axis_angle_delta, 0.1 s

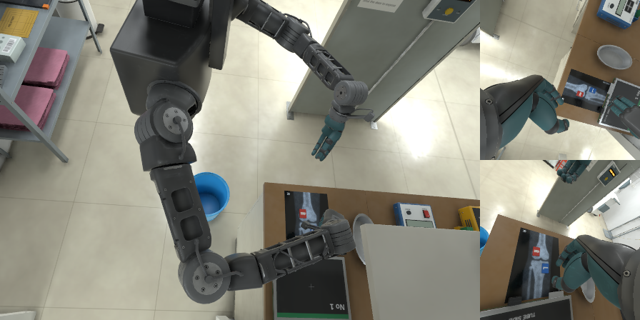R 552 -295 1004, 7 -19 -98, 35 92 -15, 26, tips 16 29 123, 21 68 124, 4 73 125, -12 75 122. L 495 -76 1101, -29 -82 -50, -35 -40 85, 35, tips 15 -23 124, 21 -72 125, 4 -74 125, -12 -75 122. Base. Camera 188 -551 1910, 5 43 -90, 97 19 15

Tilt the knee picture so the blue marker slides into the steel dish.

right position: 4.5 0.7 -2.3; rotation: -0.33 -0.18 0.93 16.8; gripper: 3.9; thumb: -0.1 -1.0 0.2; index: 0.0 0.6 0.1; middle: 0.0 0.1 0.0; ring: 0.0 0.0 0.0
left position: -2.5 1.8 -5.4; rotation: -0.80 0.52 0.28 17.6; gripper: 3.8; thumb: 0.0 0.3 0.1; index: 0.0 -0.2 0.1; middle: 0.0 0.0 0.0; ring: 0.0 0.0 0.0
base: 0.0 0.0 0.0
